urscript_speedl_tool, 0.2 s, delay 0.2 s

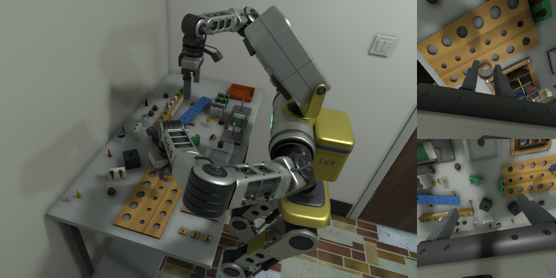R -23 520 897, 0 100 0, -22 0 -98, 110. L -91 707 664, -12 98 17, 84 0 55, 27. Base. Camera 833, 4 64 77, 100 -6 0

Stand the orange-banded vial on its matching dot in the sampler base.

speedl(in_tool([0.000, 0.000, 0.000, 0.00, 0.00, 0.00]), a=5) # right
rq_move(0) # right
speedl(in_tool([-0.084, 0.173, 0.002, 0.00, 0.01, 0.15]), a=5) # left
rq_move(200) # left
set_base([0.000, 0.000, 0.00])
